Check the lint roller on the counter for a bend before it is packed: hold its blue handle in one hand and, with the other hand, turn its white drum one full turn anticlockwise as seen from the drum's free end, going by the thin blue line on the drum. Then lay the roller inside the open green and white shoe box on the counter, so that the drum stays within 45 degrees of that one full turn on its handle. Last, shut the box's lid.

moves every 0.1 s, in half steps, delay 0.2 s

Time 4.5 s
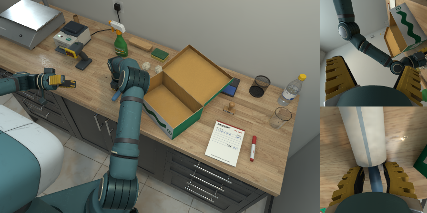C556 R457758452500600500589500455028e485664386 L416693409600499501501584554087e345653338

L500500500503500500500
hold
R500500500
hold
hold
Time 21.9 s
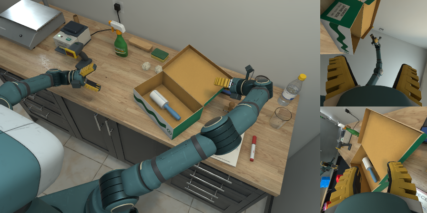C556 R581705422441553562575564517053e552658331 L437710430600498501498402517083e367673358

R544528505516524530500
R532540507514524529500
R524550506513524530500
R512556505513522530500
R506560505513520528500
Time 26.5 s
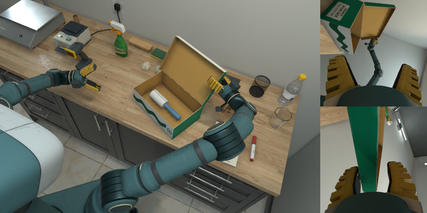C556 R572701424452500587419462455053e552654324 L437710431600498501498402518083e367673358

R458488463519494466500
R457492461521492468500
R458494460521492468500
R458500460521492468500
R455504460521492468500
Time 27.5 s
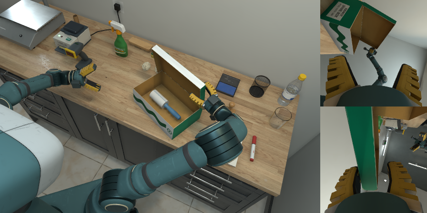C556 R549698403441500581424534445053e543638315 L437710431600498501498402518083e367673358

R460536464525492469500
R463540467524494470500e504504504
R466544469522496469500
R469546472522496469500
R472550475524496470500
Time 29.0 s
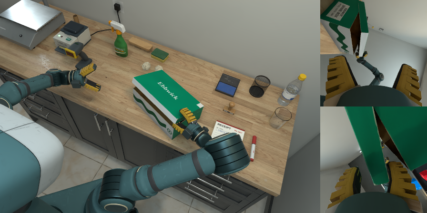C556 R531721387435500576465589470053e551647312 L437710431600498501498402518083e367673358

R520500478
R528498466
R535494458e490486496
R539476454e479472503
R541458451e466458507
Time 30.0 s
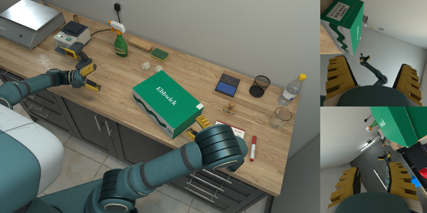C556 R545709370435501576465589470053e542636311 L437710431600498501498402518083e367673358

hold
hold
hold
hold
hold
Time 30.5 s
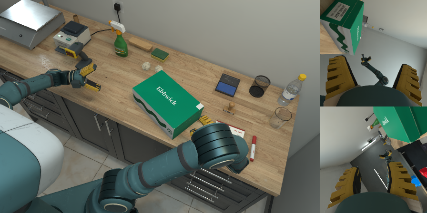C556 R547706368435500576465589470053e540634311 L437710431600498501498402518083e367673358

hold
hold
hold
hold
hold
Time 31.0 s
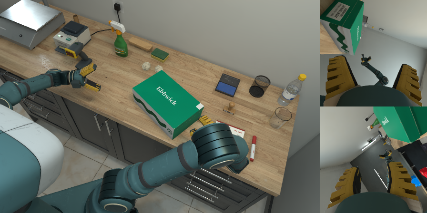C556 R547706368435500576465589470053e540634311 L437710431600498501498402518083e367673358

done
